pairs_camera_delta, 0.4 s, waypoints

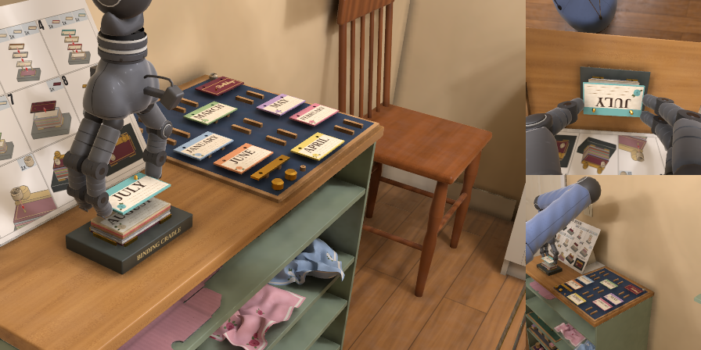R -186 10 951, -8 89 46, -51 36 -78, 95, tips 0 -61 177, 15 57 178, -15 58 178. Camera 1346, 7 -88 -46

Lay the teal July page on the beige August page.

position x=-1 y=+2 z=+1 grip=-15 thumb thumb_x=+0 thumb_y=+8 thumb_z=+0 index index_x=+0 index_y=-7 index_z=+0 middle middle_x=+0 middle_y=-7 middle_z=+0
